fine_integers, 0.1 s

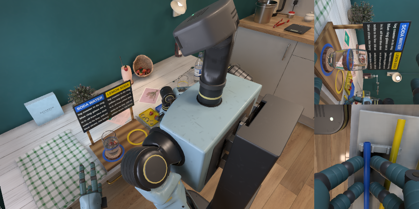R 352 -177 26, 0 0 -100, 100 1 0, 5, tips 19 -10 132, 19 11 132, -19 10 132, -19 -11 131. L 312 309 166, 86 -51 -7, 3 -8 100, 112, tips 19 66 131, 19 -66 131, -19 -66 131, -19 66 131. Base. Camera -126 384 823, 53 -54 -65, -73 -68 -4
35223,-17728,2633,-22118,-22309,-53,499,1851,-995,13156,1857,1124,13174,-1857,1039,13181,-1857,-1066,13150,31171,30858,16621,15028,8069,8243,11170,1857,6606,13106,1857,-6613,13102,-1857,-6613,13102,-1857,6607,13105,0,0,0

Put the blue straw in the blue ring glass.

35234,-17726,2608,-22118,-22306,-54,0,1851,-495,12856,1857,224,12774,-1857,239,12781,-1857,-366,12750,31161,30861,16623,15034,8065,8249,11170,1857,6606,13106,1857,-6613,13102,-1857,-6613,13102,-1857,6607,13105,-17,-19,-1
